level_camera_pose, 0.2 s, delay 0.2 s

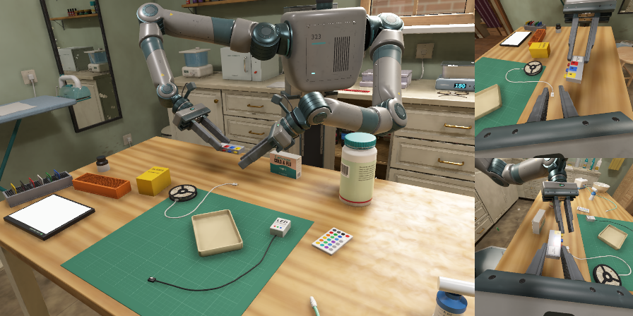R -76 383 1029, 68 56 -47, -56 0 -83, 35. L -6 409 932, -77 62 15, 19 -1 98, 26. Camera 483, -3 39 92, 100 7 0
R481596507568556453444500417035 L498602483423562515519499598026

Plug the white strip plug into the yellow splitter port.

R481596507568556453443500418025 L491606482424563515520500598026
